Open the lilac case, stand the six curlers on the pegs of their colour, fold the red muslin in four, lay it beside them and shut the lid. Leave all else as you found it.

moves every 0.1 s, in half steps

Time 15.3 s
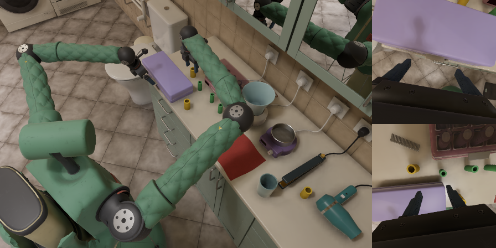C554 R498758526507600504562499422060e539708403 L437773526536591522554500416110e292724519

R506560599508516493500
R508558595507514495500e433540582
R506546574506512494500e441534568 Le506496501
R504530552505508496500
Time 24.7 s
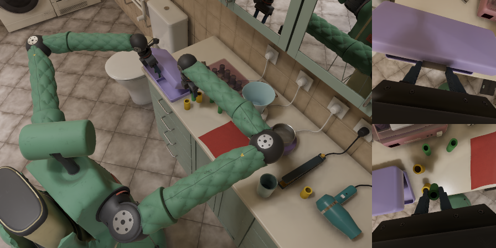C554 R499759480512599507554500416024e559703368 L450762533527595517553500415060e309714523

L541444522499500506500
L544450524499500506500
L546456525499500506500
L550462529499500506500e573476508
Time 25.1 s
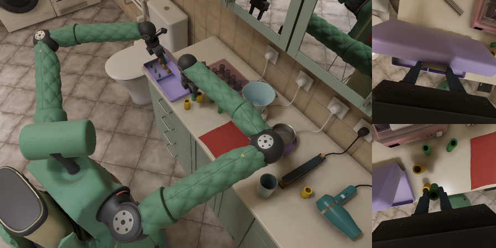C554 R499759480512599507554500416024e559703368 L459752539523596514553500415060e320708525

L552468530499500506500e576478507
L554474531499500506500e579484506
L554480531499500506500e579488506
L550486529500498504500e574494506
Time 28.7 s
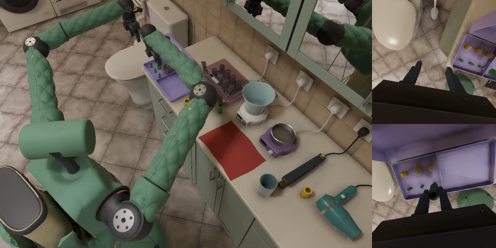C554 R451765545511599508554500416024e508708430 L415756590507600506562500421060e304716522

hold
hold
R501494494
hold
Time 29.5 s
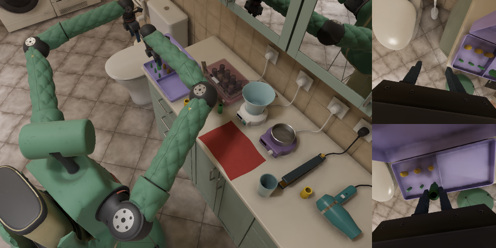C554 R450766544511599508554500416024e508708430 L415756590507600506562500421060e304716522

R495540497
R497536496
R499536497
R499538497
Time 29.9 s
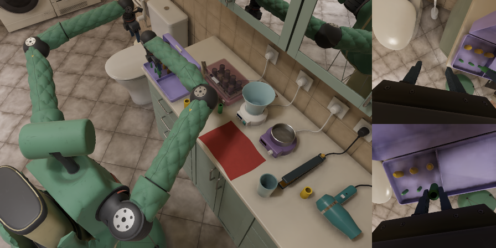C554 R450775544512599508554500416024e509713431 L416756590507600506562500421060e304716522

R500536496
R500530496500500500510
R499514497500500500507
R499502497
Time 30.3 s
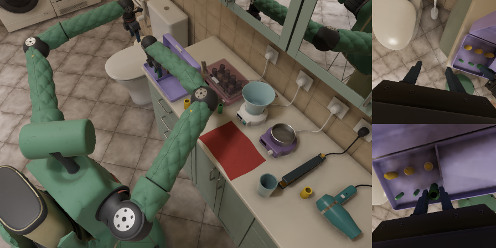C554 R450782544512599507554500416034e509716431 L416756591507600506562500421060e304716522

hold
R501492498
R501470498
R505446491 L504496493
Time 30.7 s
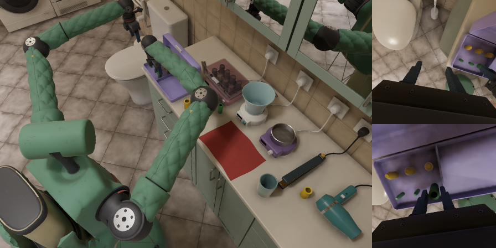C554 R450780544512599507554500416031e509715431 L416756591507600506562500421060e304716522

R527440467502504501500 L515498476
R554450438500508500530 L530502453500502500500
R574470417500510500500 L550504429e521500507
R584486407500510500500e580488432 L564508410501502498500e526496507
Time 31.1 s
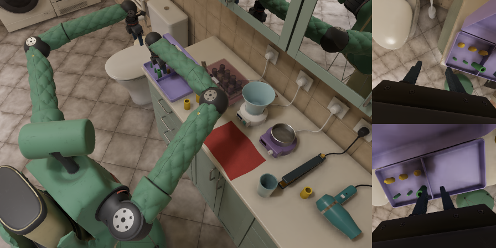C554 R460770533512599507549500413032e521709421 L422758582507600506561500421060e305716523

R585496405500510500500 L568508403501504498500e529496509
R586496403500512500500 L567510402e535494510
R585498401497512501500 L567512400501502498500e542494511
R587496402497512501500 L570512399501502498500e548492512
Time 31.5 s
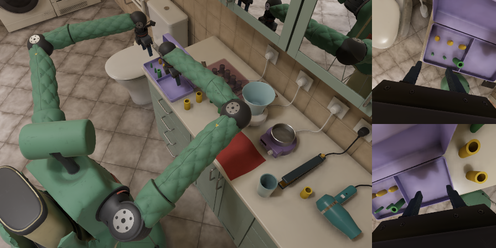C554 R478770513513599507542501409061e539706402 L437761561508599507559501420060e311713524

R585494405498512499500 L568510403499504497500e552492512
R585494405500512500500 L567510402e555490512
R587496402500512500500 L567510400501502498500e564490512
R588496400497512501500 L570510399501504498500e571488511
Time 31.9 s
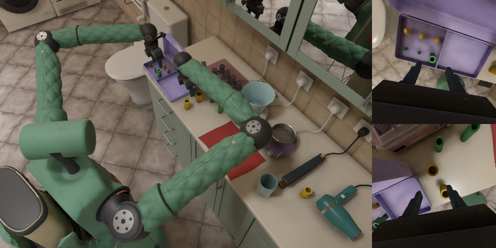C554 R497769492513599506534501406061e554705380 L452763539509599507558501418060e321710526

R583496404497512501500 L568510403e572488509
R585496405498512499500 L569512401498504499500e579488509
R583496404500512500500 L567510400e585488507
R584496402500512500500 L567510400501502498500e588490504
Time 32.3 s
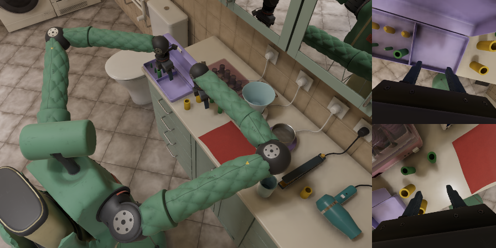C554 R515769472513599504526501403061e564706356 L467766519510599507556500417060e336706527

R583496404498512499500 L567510400501502498500e590490501
R586496403498512499500 L570510399501504498500e596492499
R586494403500512500500 L568510403501504498500e599488494
R586494403500512500500 L564510407e595490492
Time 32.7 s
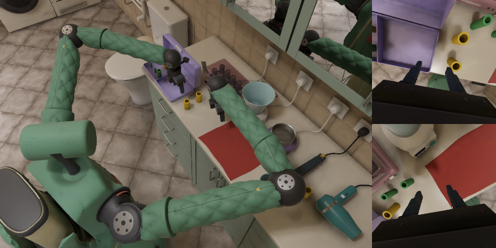C554 R534769452514599503517501401061e570710331 L482769497511599507554501416060e355702526

R583496404498512499500 L551508425499502497500e579498493
R582496406498512499500 L535504448e557502495
R582494406500512500500 L516502475
R581494405500512500500
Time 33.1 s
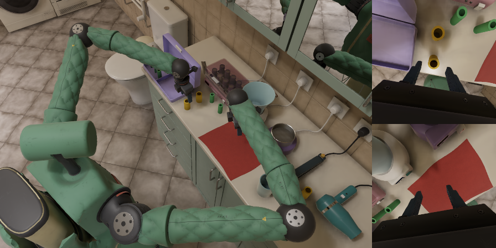C554 R553768431514599502508501400061e571715306 L491771486511599507553500415060e366700524

R582494406498512499500
R582494408498510499500e489528415
R582494406498512499500e486526413
R582494406500512500500e484528421
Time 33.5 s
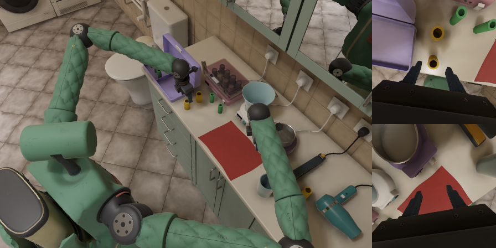C554 R571768411514599501500501400061e569722284 L491771486512599507553500415060e366701524

R583496404500512500500
R583496404498512499500
R583494404498512499500
R582494406498512499500
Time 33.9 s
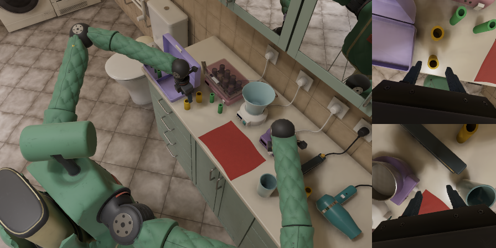C554 R590767390513599499491501400061e564730266 L491771486512599507553500415060e366700524

R582494408499512497500e478520447
R582494406499512497500
R579494408500510500500
R576498414500510500500
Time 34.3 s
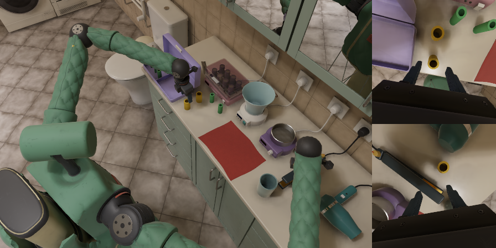C554 R608767369513599498483501402061e558736254 L491771486512599507553500415060e366701524

R552512442498510499500
R526526469498508499500
R507520490
hold
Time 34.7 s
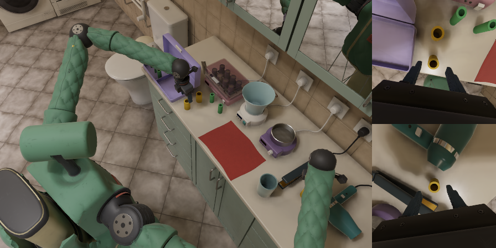C554 R616772361513599497477500403061e556739249 L491771486512599507553500415060e366701524

hold
L496496498
hold
hold
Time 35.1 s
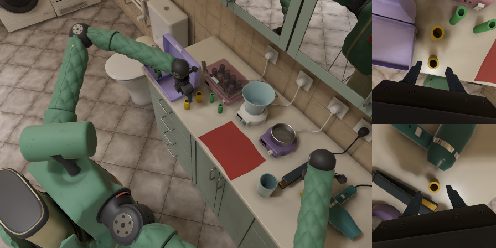C554 R616772361513599497477500403061e556739249 L491771485512599507553500415060e366701524

R495496502 L497498501
R494496503 L496498503
L495498502
hold
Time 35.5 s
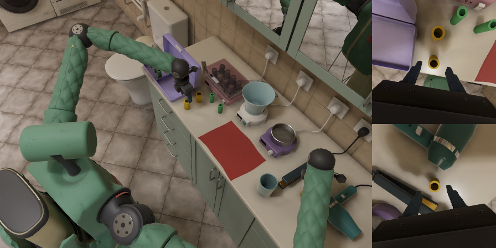C554 R616772361513599497477500403061e556739250 L490771486512599507553500415060e365701524

hold
hold
R501510498 L497512501
R504524497501500498500 L499526502
R504534497 L499538502
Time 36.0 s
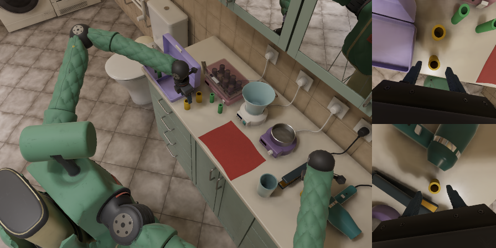C554 R616775361514599497477500403061e556740249 L490774486512599507553500415060e366702525

R501536498 L500540500
R498534499 L498536499503502499500e519516503
R496526500500500500462 L498528499503502499462e518512501
R496512500 L498514499e516508500
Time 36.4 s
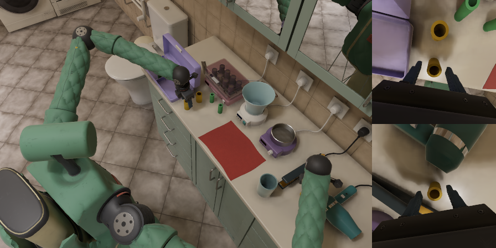C554 R617782361514599497477500403061e556741248 L491782486512599508552501415060e367705526

Le511508501
hold
hold
hold
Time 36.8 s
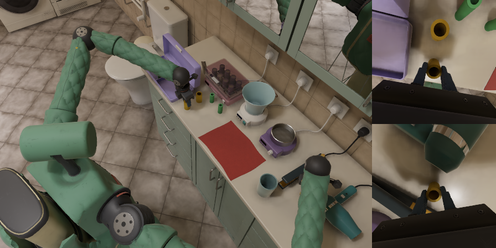C554 R617783361514599497477500403033e556741248 L491783486512599508552500415032e367706526

R498492499 L497492501
R498468499 L497470501
R498436499 L494446506
R496400500500496500500e508472518 L479438539
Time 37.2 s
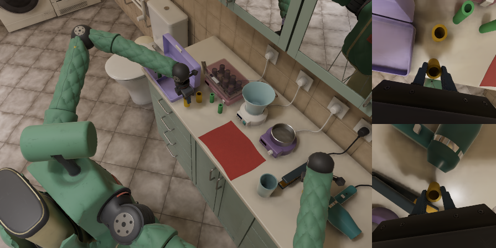C554 R617775361513599497478500403033e556740249 L490776487512599508552501415032e366704525

R491380504498490499500 L462444575
R469386529498486499500 L449454602e434506508
R443416556498482499500 L446464609e435508506
R424454577500482500500 L445468611e438512505
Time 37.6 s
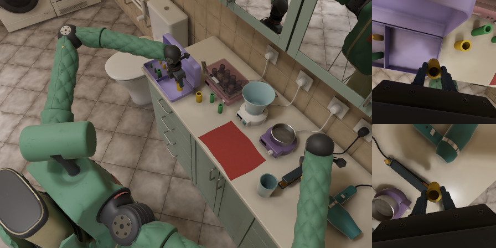C554 R609754369515599498489500401033e558733254 L480767509512599507552500415032e350704527

R412486587500486500500 L447472608e445516505
R405498592500486500500 L446474612e448518504
R406498590502486501500 L446480609e455518503
R405500592502486501500 L445488611e460522503
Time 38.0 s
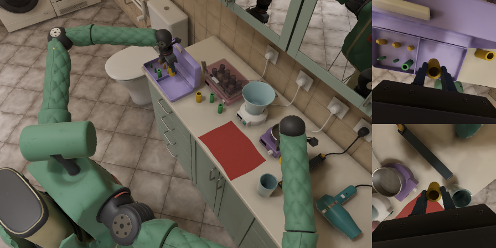C554 R589754389515599500499500400033e563727265 L469762533512599508552500415032e336707527

R402500593502486501500 L445494611e462522502
R402500593499486502500 L444502613e471524503
R404500594499486502500 L444504613500498500500e478524504
R404500594502484501500 L446508614e482524504
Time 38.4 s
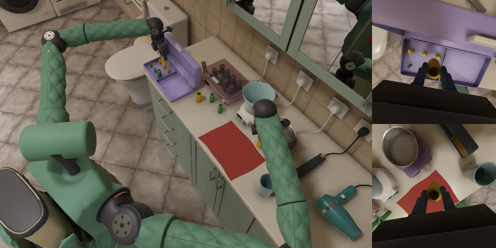C554 R569754409514599501510499401033e567719281 L457763558512599507553500415032e327711527

R405498592502484501500 L448506606e488524505
R403498591502486501500 L457504584e495518504
R403500591500486500500 L468502560e503512504
R406500590502486501500 L485500528
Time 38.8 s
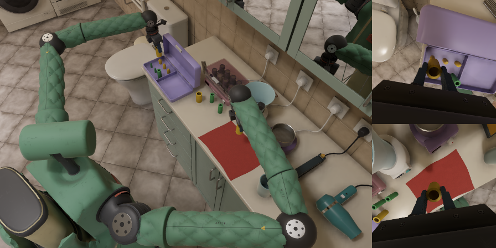C554 R548755429514599503521500402033e570711302 L449765575512599507553500415032e323715527

R408500591502486501500
R409498589502486501500e495472620
R406500590502486501500e488470623
R407498588500486500500e486478624 L499496497
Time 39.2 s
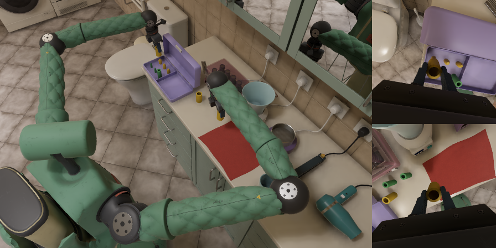C554 R528755449514599504531500405033e569704327 L449765575512599508553500415032e323715527

R407500588500486500500e480484626
R409500589502484501500e474488624
R406500590502484501500e468492626
R407500588502486501500e462494625
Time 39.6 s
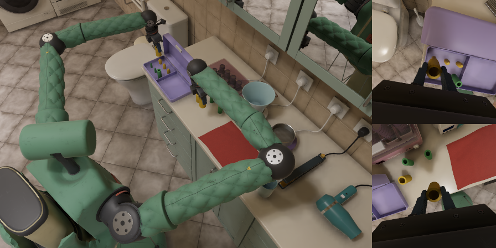C554 R507756469513599505541500409033e563700352 L449765575512599508553500415032e323715527

R407500588502486501500e456496624
R407498588503486499500e451498621
R413498585503486499500e448502613
R430500567502488501500e455506592
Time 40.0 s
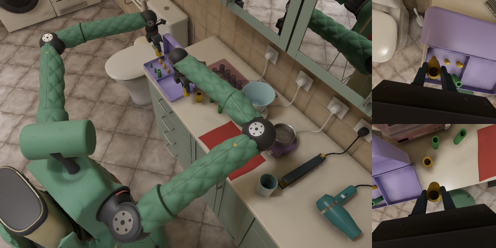C554 R488756489512599507551500414033e552698376 L449765575512599508553500415032e323715527

R449498548502492501500
R477496522
L500494496
R500496496500500500500
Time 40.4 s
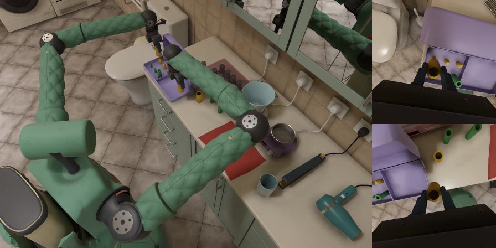C554 R483757493512599508553500415033e548697384 L449765575512599508553500415032e323715527

hold
hold
R501498498
R502498496 L502496496
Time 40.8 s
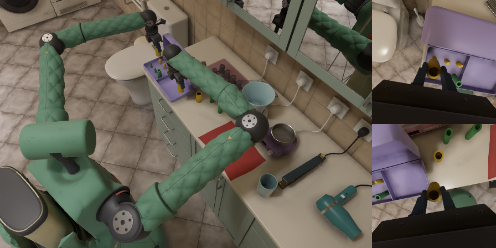C554 R483757493512599508553500415033e548697385 L449765575512599508553500415032e323715527

R506500494
hold
L502496496
hold
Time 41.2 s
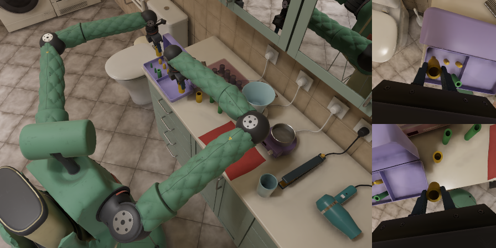C554 R484757493512599508553500415033e548698384 L449765575512599508553500415032e323715527

R499496497
R499496497 L499502497
L503516499
L506530501
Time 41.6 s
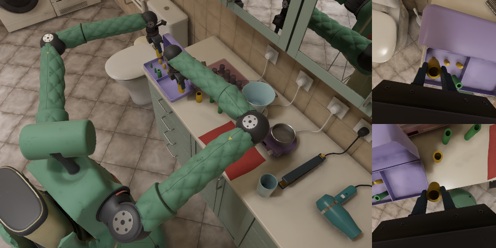C554 R484757493512599508553500415033e548698384 L450768575512599508553500415032e323715527

L504538500
L501538498e517514507
L499536497
L499534497500502500500
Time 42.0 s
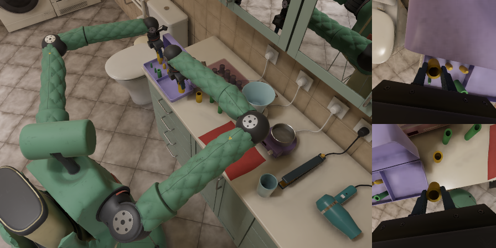C554 R484757493512599508553500415033e548698384 L450777575512599507553500415032e324718528

L501534498
R497498505 L501528498500500500510
R490502527 L501510498500500500507
R481504551
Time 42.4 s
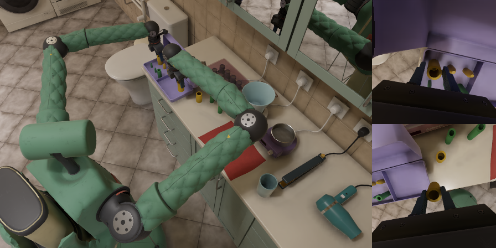C554 R482757497512599507553500415033e547698386 L450782575512599507552500415042e324721529

R470508581
R467510600
R463512607e431524599
R462512609e425528596 L500488496
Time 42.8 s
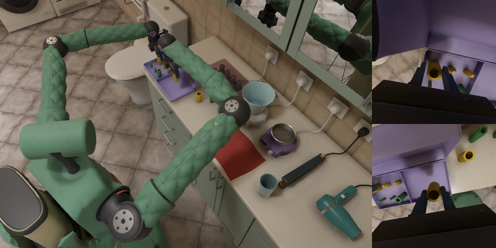C554 R475760519512599507553499415033e535701404 L450782576512599507552500415039e324721529

R463510612e416530598 L500466496
R464512610503498499500e413538594 L491444500500498500500
R463512607e407540593 L467426512499496502500
R466510597e404538585 L439426524499496502521
